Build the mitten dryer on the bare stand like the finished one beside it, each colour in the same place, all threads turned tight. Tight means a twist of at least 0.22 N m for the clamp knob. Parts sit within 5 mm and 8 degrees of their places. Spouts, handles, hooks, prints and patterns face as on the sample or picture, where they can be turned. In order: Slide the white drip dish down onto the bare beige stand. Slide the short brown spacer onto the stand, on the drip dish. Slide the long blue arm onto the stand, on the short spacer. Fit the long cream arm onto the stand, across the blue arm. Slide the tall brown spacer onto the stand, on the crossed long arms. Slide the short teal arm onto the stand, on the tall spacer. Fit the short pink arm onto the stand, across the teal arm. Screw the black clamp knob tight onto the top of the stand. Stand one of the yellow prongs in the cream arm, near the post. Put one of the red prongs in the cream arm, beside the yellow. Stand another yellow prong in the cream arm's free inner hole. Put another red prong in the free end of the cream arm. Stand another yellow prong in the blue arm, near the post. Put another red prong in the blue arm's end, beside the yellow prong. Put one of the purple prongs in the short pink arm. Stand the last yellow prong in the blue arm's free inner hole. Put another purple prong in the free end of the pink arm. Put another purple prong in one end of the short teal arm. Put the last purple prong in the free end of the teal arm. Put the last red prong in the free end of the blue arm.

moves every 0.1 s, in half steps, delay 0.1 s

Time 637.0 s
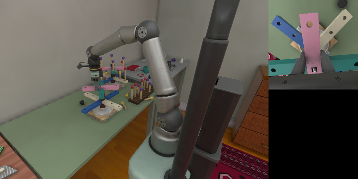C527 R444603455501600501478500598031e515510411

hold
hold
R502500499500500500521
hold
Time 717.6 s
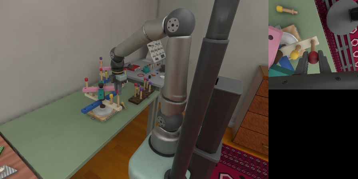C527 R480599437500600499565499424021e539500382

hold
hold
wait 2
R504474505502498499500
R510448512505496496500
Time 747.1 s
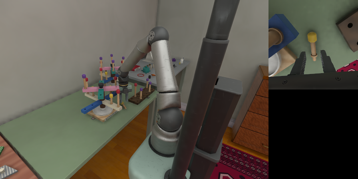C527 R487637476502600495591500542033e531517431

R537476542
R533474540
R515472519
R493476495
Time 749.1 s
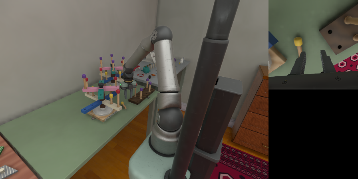C527 R494632482502600496591500542033e534515429

R465512469e489500499
R466528468
R474538475
R484526487
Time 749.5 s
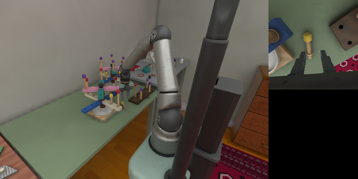C527 R488635476502600496591500542033e531516430

hold
hold
R500500500
R503500503
R515494516
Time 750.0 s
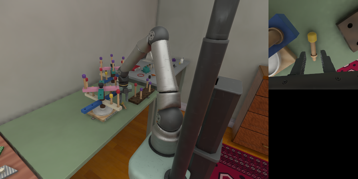C527 R487637475502600495591500542033e530516431

R532488530
R540484537
R535480534
R517474515
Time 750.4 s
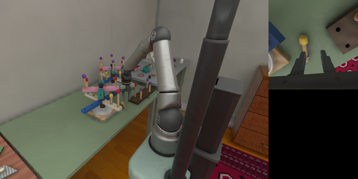C527 R493635482502600495591500542033e534516431

R495476494
R476492476
R466512468
R466528471
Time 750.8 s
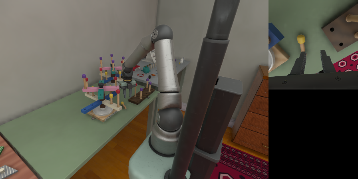C527 R492631480502600496591500542033e534515428

R473538476
R484526487
R496508495
hold
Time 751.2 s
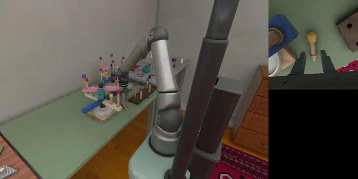C527 R487637475502600495591500542033e530516430

hold
R515494516
R532488533
R541484539
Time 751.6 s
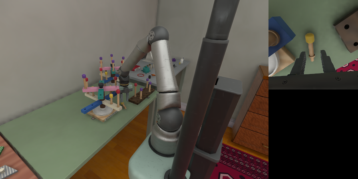C527 R490636479502600495591500542033e532516431

R536480532e527498501
R517474515
R496476495
R477492478
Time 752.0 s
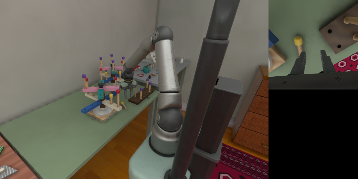C527 R494631482502600496591500542033e535515429

R466512468
R465530469
R473538476
R486526489
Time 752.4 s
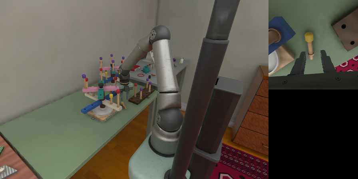C527 R487637476502600496591500543033e531516430

R496508495
hold
hold
R508480507
R518464516
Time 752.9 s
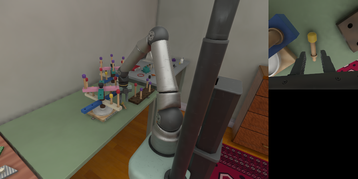C527 R487637475503600495591500542033e531516430

R529462526
R531472532
R520492528
R505512516
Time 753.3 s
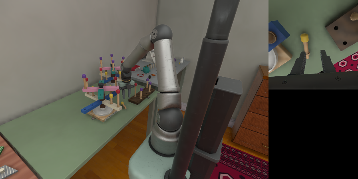C527 R493630481502600496591500542033e534515429

R486524496
R473528476
R470526465
R476522468
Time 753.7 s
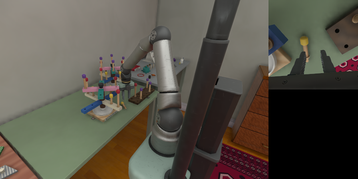C527 R489635479502600496591500542033e531516430

R488512479
hold
hold
hold
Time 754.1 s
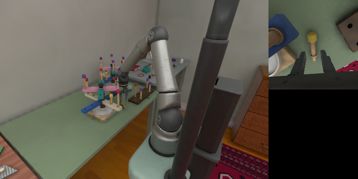C527 R487638475502600495591500542033e530516430

R508482507
R518464516e524488488
R527462524
R531472532
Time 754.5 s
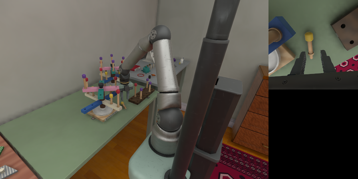C527 R490632478502600496591500542033e534515428

R518492529
R505512519
R486524496
R473528473
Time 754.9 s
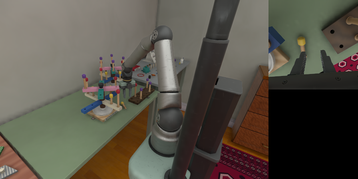C527 R491633481502600495591500543033e534516431

R472526466
R476522468
R486512480
hold
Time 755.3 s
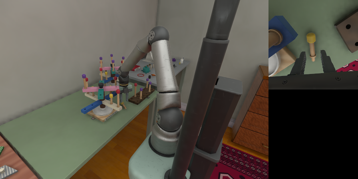C527 R486638475502600496591500542033e530516430

hold
R500522500
R500542500
R502548499
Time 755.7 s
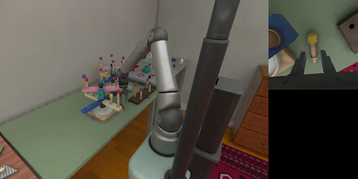C527 R486642475502600495591500542033e529518433

R502542496500502500500
R502526496
hold
hold
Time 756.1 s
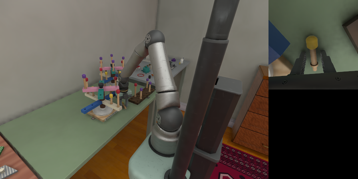C527 R487648474502600495591500542033e527521436

hold
R500500500500500500467
hold
hold
hold
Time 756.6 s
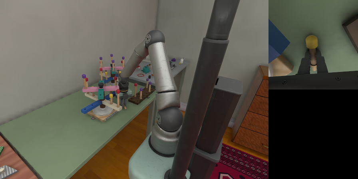C527 R487648474502600495591500542011e527521436

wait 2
R509468508
R518436516
R527416527
R532410536
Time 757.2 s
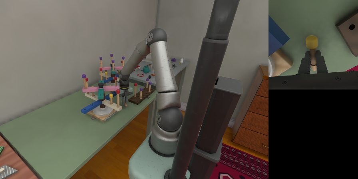C527 R490639477502600496591500542011e532516430

R526402535e533476468
R514398530
R496398524
R479398515
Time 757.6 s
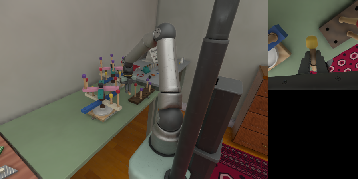C527 R494616484502600495591500542011e537511422

R461404506
R447410494
R432420486505500503500
R422430480514502504500
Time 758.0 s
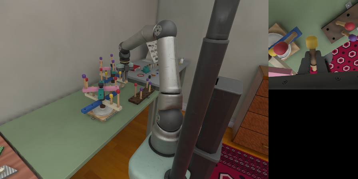C527 R484595485502600496591500542011e534508417

R416438475521502506500
R413444472528502509500
R411450469529504510500
R407454465530504512500
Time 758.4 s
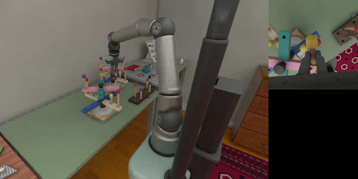C527 R468583480497599511592498540011e531506410

R406460463532504510500
R408462459530504509500
R408468459529504510500
R408470456530504512500e476502489
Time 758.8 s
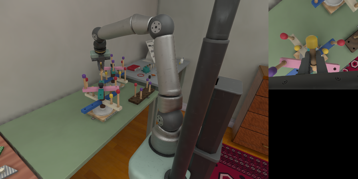C527 R444572470490593536593496536011e525504401

R407472452532504510500
R407478449530504509500
R411482444529504510500
R415486440530504512500
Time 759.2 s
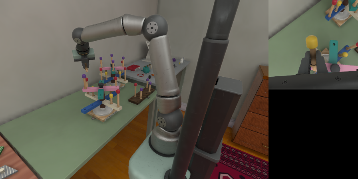C527 R424567459485581557595495532011e517506400

R423492436532504510500
R435504432529502510500
R468518438525502508500
R503534449523504507500
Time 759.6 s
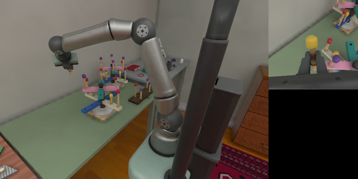C527 R408566444481565574596496529011e507509395

R538548467525504508500
R566560483528504509500
R579564496528504509500e515492490
R577568507529504510500
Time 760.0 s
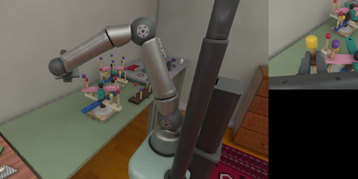C527 R418578438479547586597496525011e510507391

R573572513529504510500
R566578511529506510500
R553584511529506510500
R540586509528504509500
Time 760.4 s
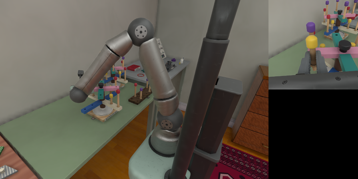C527 R434595440479525595598499521011e500512394

R525576506522504508500
R510560502515502506500
R503532500
R500510500
